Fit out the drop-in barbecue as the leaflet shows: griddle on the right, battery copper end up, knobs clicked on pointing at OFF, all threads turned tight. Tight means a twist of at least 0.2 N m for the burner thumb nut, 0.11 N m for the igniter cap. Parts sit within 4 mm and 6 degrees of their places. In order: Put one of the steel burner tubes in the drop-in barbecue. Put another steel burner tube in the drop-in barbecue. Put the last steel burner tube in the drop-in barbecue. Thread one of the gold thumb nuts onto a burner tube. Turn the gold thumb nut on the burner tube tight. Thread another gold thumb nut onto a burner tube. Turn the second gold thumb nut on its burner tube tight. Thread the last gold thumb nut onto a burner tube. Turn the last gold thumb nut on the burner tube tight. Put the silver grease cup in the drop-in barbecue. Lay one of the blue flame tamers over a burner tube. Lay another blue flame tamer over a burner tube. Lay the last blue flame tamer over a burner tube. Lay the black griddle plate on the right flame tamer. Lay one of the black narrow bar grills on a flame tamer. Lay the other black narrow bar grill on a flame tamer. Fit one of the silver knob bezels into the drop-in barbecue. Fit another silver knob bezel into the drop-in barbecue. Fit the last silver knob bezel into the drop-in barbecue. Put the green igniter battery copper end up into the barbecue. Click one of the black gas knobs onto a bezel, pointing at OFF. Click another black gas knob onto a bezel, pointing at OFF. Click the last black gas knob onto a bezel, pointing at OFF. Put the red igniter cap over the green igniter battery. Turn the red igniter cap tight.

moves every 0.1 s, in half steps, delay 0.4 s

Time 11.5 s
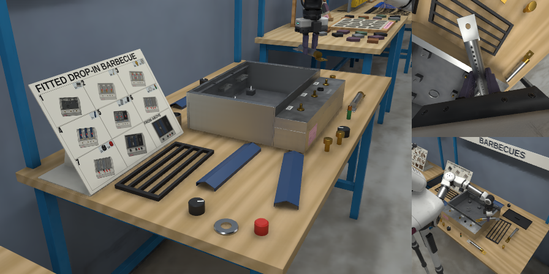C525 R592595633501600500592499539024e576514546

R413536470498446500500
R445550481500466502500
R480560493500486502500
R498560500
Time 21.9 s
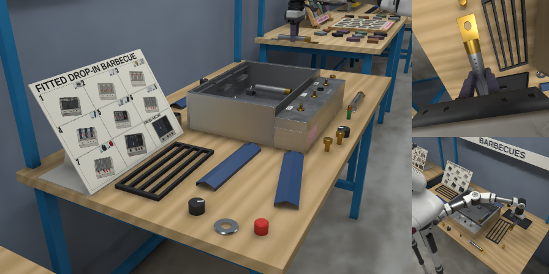C525 R596594697500600501449500414024e602534606

B498520500
B498525500
B497529500
B497533500
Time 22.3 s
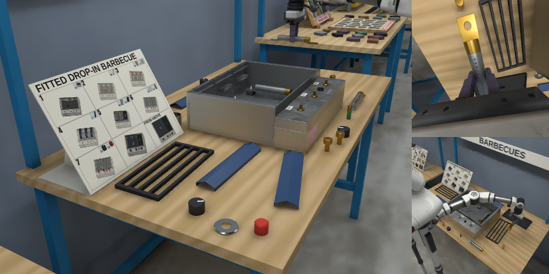C525 R594594693500600500449500414024e600534602

B497535500
B497538500
B496540500
B496543500
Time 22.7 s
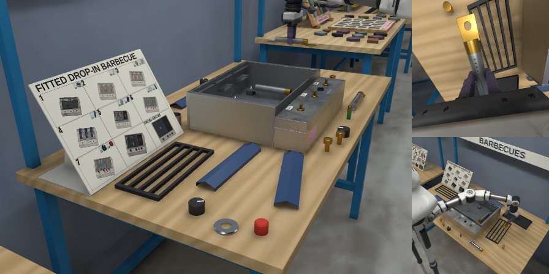C525 R589594682500600501449500414024e595534591

B496544500
B496545500
B495545500
B495545500
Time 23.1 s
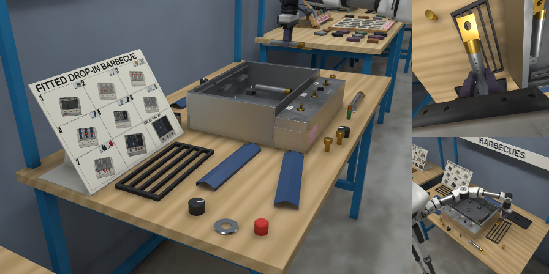C525 R582594667500600501449500414024e588534576

B496544500
B496542500
B496540500
B497538500
